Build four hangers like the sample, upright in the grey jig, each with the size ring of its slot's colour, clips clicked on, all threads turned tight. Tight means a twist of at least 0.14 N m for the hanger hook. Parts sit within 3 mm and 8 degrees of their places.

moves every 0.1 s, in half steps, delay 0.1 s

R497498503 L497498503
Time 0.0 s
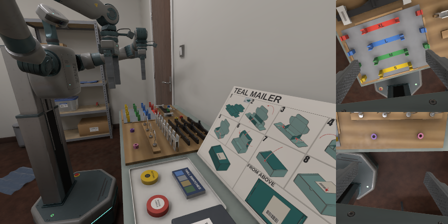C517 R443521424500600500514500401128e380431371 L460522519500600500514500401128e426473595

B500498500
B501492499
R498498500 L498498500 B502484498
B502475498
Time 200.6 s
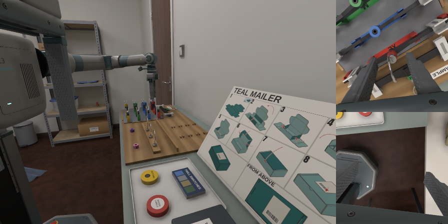C517 R459521297500600500506500400128e392431249 L472558530500600500502500600056e389494550

L500498498500366500500
L500498498500366500500
L500498498500364500500e502498498
Re505506497 L500498498500364500500
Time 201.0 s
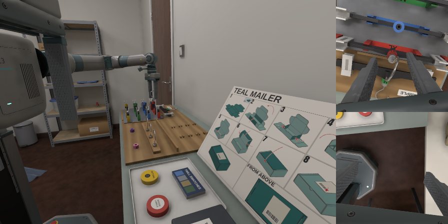C517 R459521297500600500506500400128e392431249 L472558530500600500431500573056e389495550

L500496498502364500500
L500498498500366500500
L500496498500366500500e503498497
L498498498500366500500
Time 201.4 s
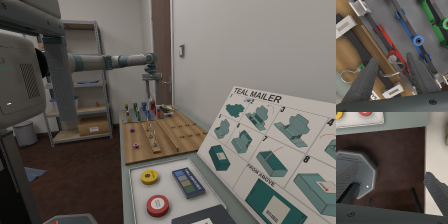C517 R459521297500600500506500400128e392432248 L472558530500600500400500503056e389495549

L498498500500370500500
L498498500500394500500
L500498500500422500500
L500498498500456500500
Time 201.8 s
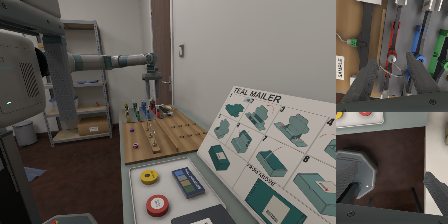C517 R459521297500600500506500400128e393431248 L472558530500600500421500438056e389495550

hold
L498498498
L498498498500500500460
L498498498500500500460
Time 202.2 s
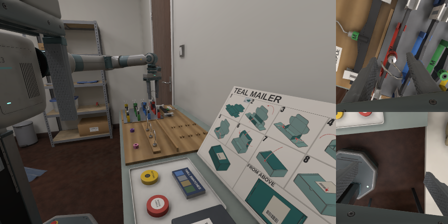C517 R459521297500600500506500400128e392431248 L473558530500600500431500428056e390495549

L498498498500500500460
L498498500500500500491
L498498500500500500495
hold
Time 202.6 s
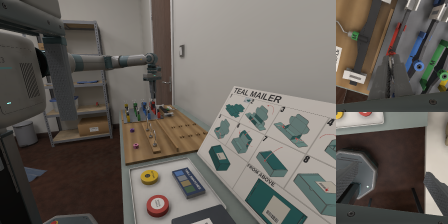C517 R459521297500600500506500400128e392431248 L473558530500600500431500428008e390495549

hold
hold
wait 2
L498496498500544500500
Re503500503 L495498497500586500500e502494500
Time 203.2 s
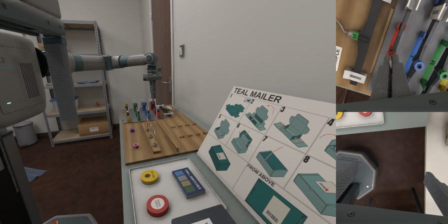C517 R459521297500600500506500400128e392431248 L473558530500600500430500428003e390495549

L495498497500622500500
L496498499500630500500
L496498499500634500500
L498498498500634500500
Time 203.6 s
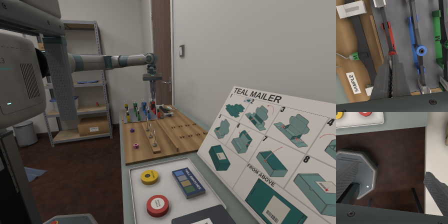C517 R459521297500600500506500400128e392431248 L472558530500600500401500486003e389494549

L498498498500636500500
Re505500503 L498498500500634500500e502496500
L498498500500634498500
L498498500500634498500
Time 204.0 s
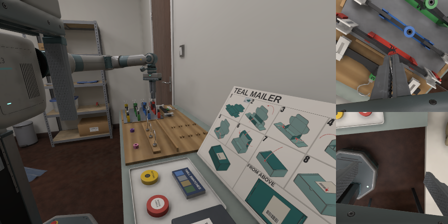C517 R459521297500600500506500400128e392431249 L472558530499600500420499559003e390495549

L498498500500636498500
L500498500500636498500
L500498500500636498500
L500498500500634498500
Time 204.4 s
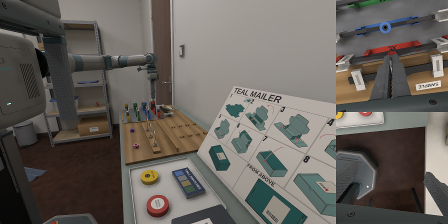C517 R459521297500600500506500400128e392431249 L472558530499600500484500599003e389495550

Re505500503 L500498500502634498500e502496500
L500498500502634498500
L500498498500636498500
L502498498500636500500
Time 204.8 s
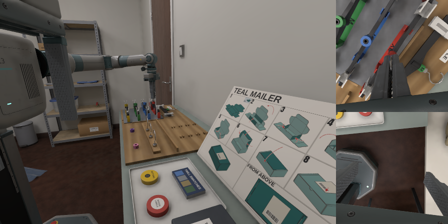C517 R459521297500600500506500400128e392432249 L472559530500600500558500582003e389495550

L502498498500636500500
L501498496500634500500
L499498496500634500500e503498497
L499498496500636500500
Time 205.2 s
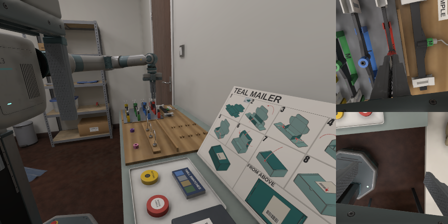C517 R459521297500600500506500400128e392432249 L472558531500600500598500517003e389495550

L499498496500636500500
L499498496500636500500
L499498494500634500500
Re502500502 L499498494500634500500e506496499
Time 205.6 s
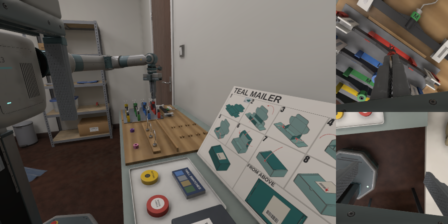C517 R459521297500600500506500400128e392431249 L473559530500600500582500443003e389495550

L497498495500634500500
L497498497500630500500
L497498497500608502500
L497498497500578502540
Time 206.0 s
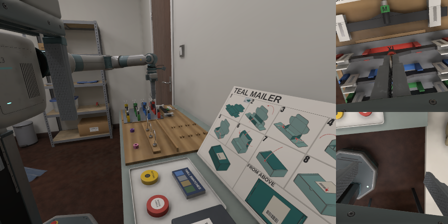C517 R459521297500600500506500400128e392431249 L473559530501600500520500402003e389495550

L498498498500544502540
L498498498500520500535
hold
L498498498500494500500
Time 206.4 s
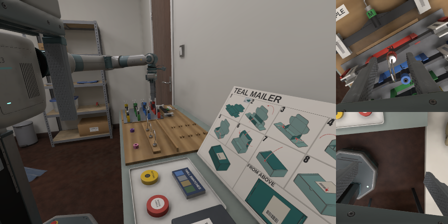C517 R459521297500600500506500400128e392431249 L473559530500600500493500400056e390495549

L498498500500458500500
L498498500500416500500
L498498500500382500500
Re503500503 L498498500500370500500e502496500
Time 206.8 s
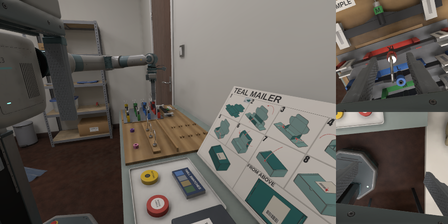C517 R459521297500600500506500400128e392431249 L473559530500600500521500402056e390495549

L498496500500366500500
L496496501500366498500
L496496499500364498500
L496498499500366498500
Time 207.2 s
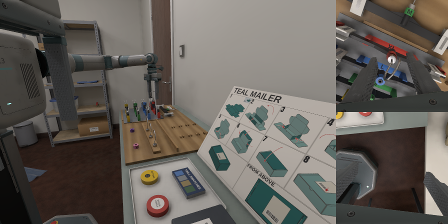C517 R459521297500600500506500400128e392431249 L473559530500600500583500445056e390495549

L498498498498366500500
Re505500503 L498498498498366500500e504496499
L498498498498364500500
L496498499500364500500
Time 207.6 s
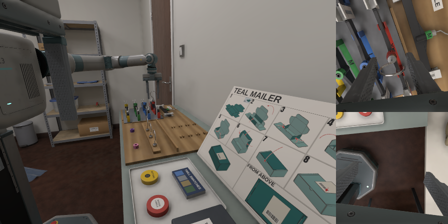C517 R459521297500600500506500400128e392431249 L472559530500600500598500519056e389495550

L496498499500366500500
L496498499500366500500
L497498497500366500500
Re504500501 L497498497500366500500e504496499
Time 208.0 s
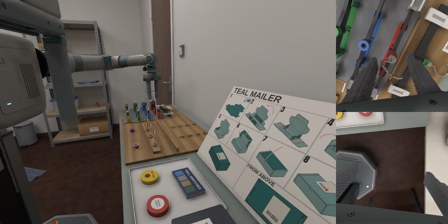C517 R459521297500600500506500400128e392431249 L472559530500600500557500582056e389495550

L497498497500366500500
L500496498500366500500
L500498498500364500500
L500498498500364500500
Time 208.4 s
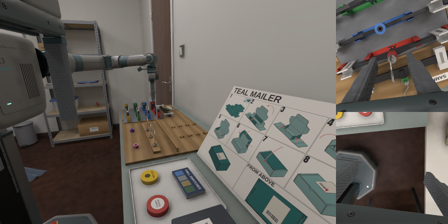C517 R459521297500600500506500400128e392431249 L472559530500600500483500598056e389495550

L498498498500366500500
Re504500501 L498498498500366500500e504496499
L498498498500366500500
L500498498500366500500
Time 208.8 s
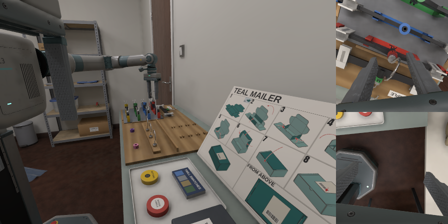C517 R459521297500600500506500400128e392431249 L472559530500600500418500558056e389495550

L500498498500366500500
L500498498500366500500
L500498498500364500500
Re505500503 L500496498500370500500e506496499
